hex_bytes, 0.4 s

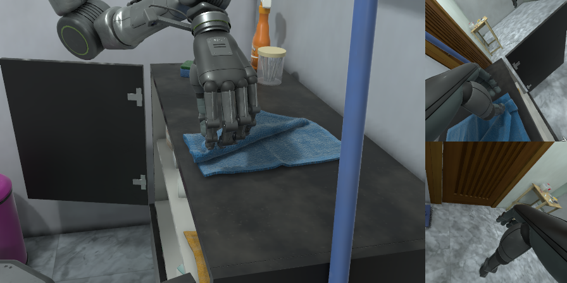R -255 292 -123, 0 100 0, 88 0 -47, 114, tips 18 -13 147, 25 124 148, 5 125 149, -15 125 145, -33 123 122. L 8 295 597, 2 100 -5, -29 5 96, 29, tips 18 -31 148, 25 -77 149, 5 -78 149, -15 -78 145, -33 -80 130. Camera 1162, 2 46 89, 100 -4 0

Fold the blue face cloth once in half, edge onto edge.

8017FB7FC80080080100080080080080080080080080080080080080080080080064CBA473A7FF7D050DC3C800800800800800800800800800800800800800800800
